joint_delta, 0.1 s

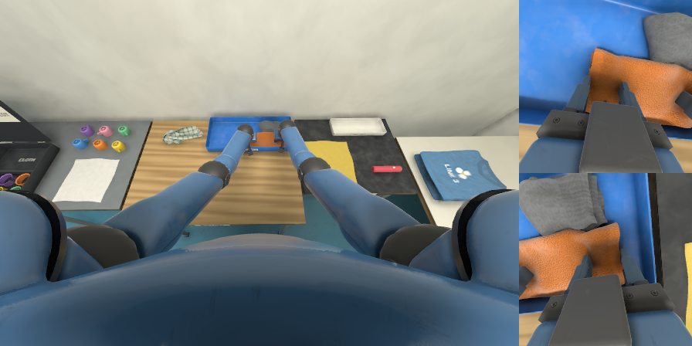R joints -9 42 32 -4 -50 11, 727 -127 808, 41 0 -91, 1 -100 0, 54. L joints -16 41 33 -10 -46 21, 725 61 810, 49 -1 -87, 0 -100 1, 53. Torso joints 717. Base. Head 0 63. Camera 92 -1 1623, 46 0 -89, 0 -100 0

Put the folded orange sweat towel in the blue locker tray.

R503505486500505497499 L505504488504500494501 B500500500 E499499
